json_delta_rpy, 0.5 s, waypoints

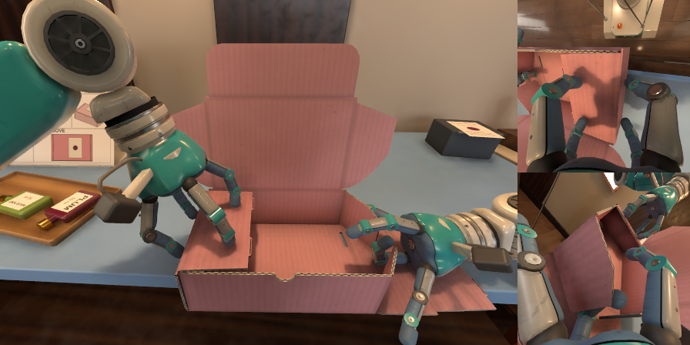R 378 -129 867, -2 97 -24, 99 5 13, 126, tips 0 -102 102, 48 0 123, 0 98 106, 17 0 76. L 379 77 917, 1 -35 -94, -71 66 -25, 80, tips 0 46 123, 47 0 123, 0 -47 123, -47 0 123. Base. Head 2 31. Camera 164 3 1128, 85 2 -52, 3 -100 0

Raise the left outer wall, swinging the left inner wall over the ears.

{"right": {"position": {"x": 3.6, "y": -1.0, "z": -6.7}, "rotation": {"roll": 0.5, "pitch": 7.9, "yaw": 0.0}, "thumb": {"thumb_x": 0.0, "thumb_y": 0.0, "thumb_z": 0.1}, "index": {"index_x": -0.3, "index_y": 0.0, "index_z": 0.0}, "middle": {"middle_x": 0.0, "middle_y": 0.5, "middle_z": -0.5}, "ring": {"ring_x": -5.8, "ring_y": 0.0, "ring_z": 15.1}}, "left": {"position": {"x": 0.8, "y": 0.4, "z": -1.4}, "rotation": {"roll": -0.4, "pitch": 0.0, "yaw": -0.2}, "thumb": {"thumb_x": 0.0, "thumb_y": 0.2, "thumb_z": 0.0}, "index": {"index_x": -1.8, "index_y": 0.0, "index_z": 0.1}, "middle": {"middle_x": 0.0, "middle_y": -0.4, "middle_z": 0.0}, "ring": {"ring_x": -0.3, "ring_y": 0.0, "ring_z": 0.7}}, "base": {"forward": -0.2, "left": 0.0, "turn_left": 0.0}, "head": {"pan": 0.1, "tilt": -0.1}}
